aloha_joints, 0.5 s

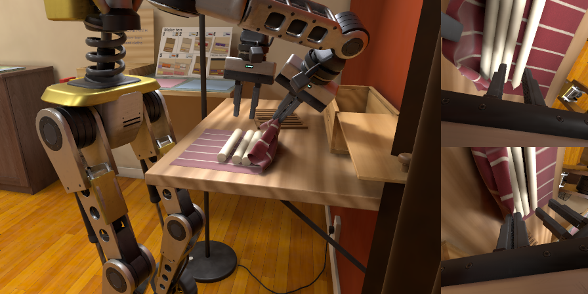R joints 73 -10 -95 34 -65 94 -58, 409 76 90, -59 18 -79, -80 -24 54, 2. L joints 59 40 -83 121 68 -84 6, 313 95 80, -7 -12 -99, -95 -29 10, 27. Torso joints 445. Base. Camera 645 -569 271, -48 80 -35, 86 51 -1
[1.023, 0.703, -1.457, 2.109, 1.180, -1.466, 0.108, 0.24, 1.269, -0.182, -1.653, 0.595, -1.138, 1.637, -1.008, 0.02, 0.445, 0.000, 0.000, 0.000]

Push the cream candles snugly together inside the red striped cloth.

[1.005, 0.521, -1.559, 2.077, 1.010, -1.571, 0.274, 0.24, 1.268, -0.182, -1.653, 0.595, -1.137, 1.637, -1.009, 0.00, 0.445, 0.000, 0.000, 0.000]
